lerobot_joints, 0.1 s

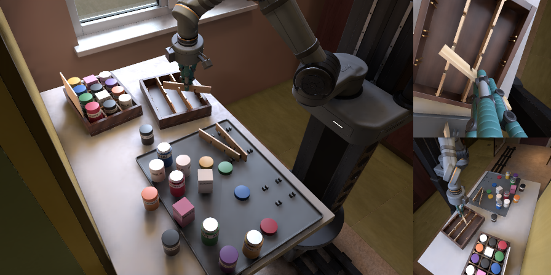R joints -9 67 34 97 -24 50 -30, 406 -355 96, -5 -17 -98, -54 -82 17, 11. Torso joints 717. Camera 853 464 779, -38 -58 -72, -84 53 2
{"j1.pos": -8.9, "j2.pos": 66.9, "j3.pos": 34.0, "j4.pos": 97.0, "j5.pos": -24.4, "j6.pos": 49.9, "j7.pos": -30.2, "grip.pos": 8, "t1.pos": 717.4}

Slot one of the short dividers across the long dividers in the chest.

{"j1.pos": -3.6, "j2.pos": 62.2, "j3.pos": 37.0, "j4.pos": 92.1, "j5.pos": -24.7, "j6.pos": 49.7, "j7.pos": -40.1, "grip.pos": 0, "t1.pos": 717.4}
